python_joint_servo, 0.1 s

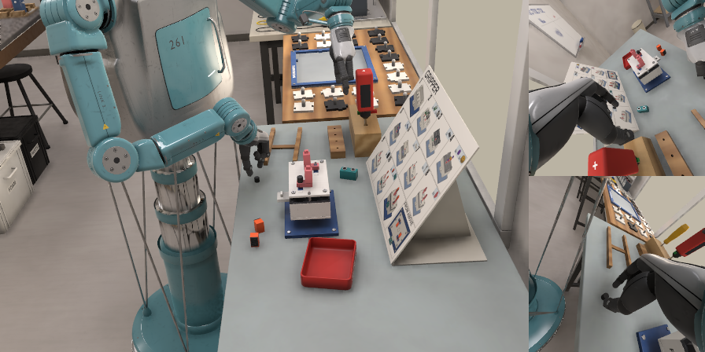R joints 18 17 -62 106 40 -65 -24, 237 47 845, -8 0 -100, 6 100 0, 15, tips 16 26 125, 15 68 125, 7 43 74. L joints 15 48 -11 124 65 -79 -15, 393 242 1018, 0 0 -100, -64 77 0, 37, tips 15 -11 124, 15 -82 126, 6 -44 75. Torso joints 411. Base. Camera 1004 -1034 1599, -49 71 -51, 85 52 -9
right.servo_j([0.314, 0.299, -1.076, 1.854, 0.694, -1.139, -0.418])
right.gripper.move(0.015)
right.move_thumb(0.016, 0.026, 0.125)
right.move_index(0.015, 0.068, 0.125)
right.move_middle(0.007, 0.043, 0.074)
left.servo_j([0.260, 0.833, -0.193, 2.156, 1.133, -1.371, -0.260])
left.gripper.move(0.037)
left.move_thumb(0.015, -0.011, 0.124)
left.move_index(0.015, -0.082, 0.126)
left.move_middle(0.006, -0.044, 0.075)
torso.move(0.411)
base.move(0.000, 0.000, 0.000)

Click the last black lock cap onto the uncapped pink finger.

right.servo_j([0.314, 0.314, -1.106, 1.877, 0.651, -1.116, -0.458])
right.move_thumb(0.015, 0.026, 0.125)
right.move_index(0.015, 0.067, 0.125)
right.move_middle(0.007, 0.043, 0.073)
left.move_thumb(0.015, -0.012, 0.124)
left.move_index(0.015, -0.083, 0.126)
